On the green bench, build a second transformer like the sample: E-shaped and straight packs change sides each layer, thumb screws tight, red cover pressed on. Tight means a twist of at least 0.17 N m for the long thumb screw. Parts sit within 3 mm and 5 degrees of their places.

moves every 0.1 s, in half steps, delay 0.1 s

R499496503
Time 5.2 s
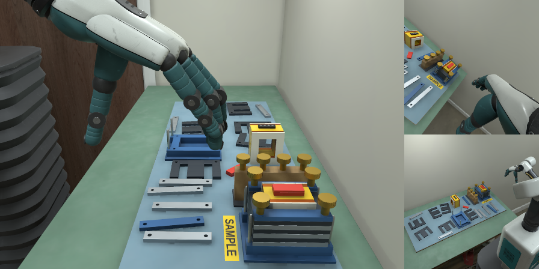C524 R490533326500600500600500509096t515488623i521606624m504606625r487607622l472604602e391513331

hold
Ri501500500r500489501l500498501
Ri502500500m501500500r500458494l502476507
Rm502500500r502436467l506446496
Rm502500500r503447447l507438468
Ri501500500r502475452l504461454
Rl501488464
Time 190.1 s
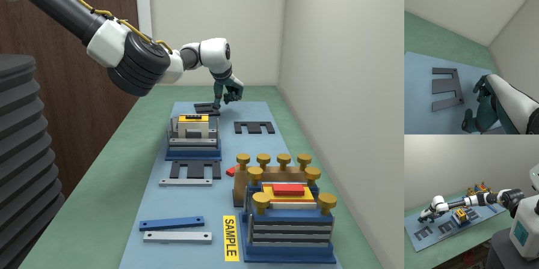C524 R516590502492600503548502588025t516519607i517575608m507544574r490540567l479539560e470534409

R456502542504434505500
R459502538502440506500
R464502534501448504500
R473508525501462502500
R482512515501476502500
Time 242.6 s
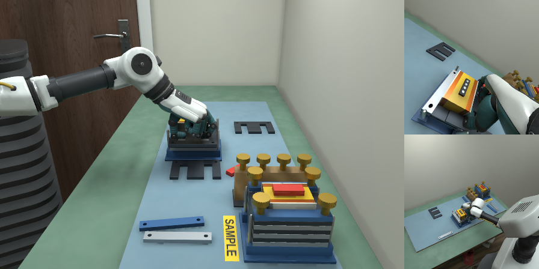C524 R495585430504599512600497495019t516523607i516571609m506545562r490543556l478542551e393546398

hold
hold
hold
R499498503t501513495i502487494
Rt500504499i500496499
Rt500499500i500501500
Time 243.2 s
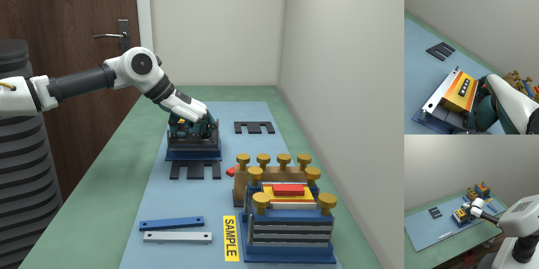C524 R495585430504599512600497496019t517523607i517571609m506545562r490543556l478542551e393546398

Rt500497500i500503500
R498498501
hold
R498496501t500498500
R498488501t499498500
R499482496
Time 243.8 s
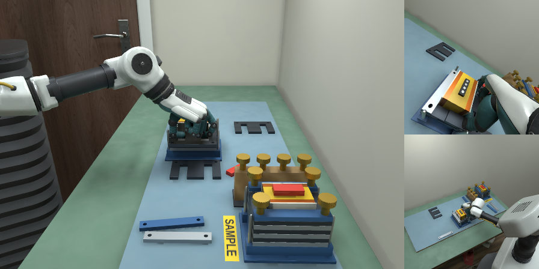C524 R495585430504599512600497495024t516521606i516574609m506545562r490543556l478542551e393546398

R498484477499498503500
R497492456498498505500
R497498446498496505500t501501500i500500499m500499505r500498503l501498504
R498502448m500499506r500497504l500499503
R498510465499498503500m500501507r500498506l501498506
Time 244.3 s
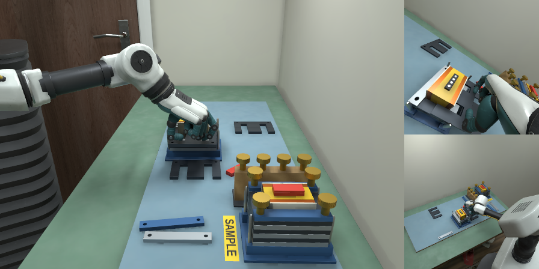C524 R495584420501599511600500498024t516520607i517574608m506544566r490541559l478540553e394538388

R499516485m500500506l500499503
R499520496m500500505r500500503l501498503
R499520503i500499500m500499504r500500502l501499503
R498512513r500500502
R499504528r500500502
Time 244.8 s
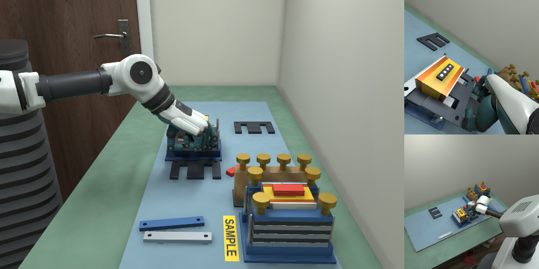C524 R495588418500599511600500498023t517521607i517574608m506544573r490540563l479538558e393538389

R500496534m500500501r500500502
R500496536l500501501
R499496526i500500499
R500498517
R498498511t500499500
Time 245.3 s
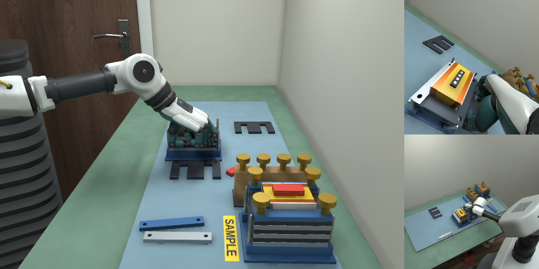C524 R495589425500599511600500498022t516521607i517573607m506544574r490540566l479539560e393544396

R500496511
hold
Ri500501500
hold
hold
R497490492t501500500i500500501
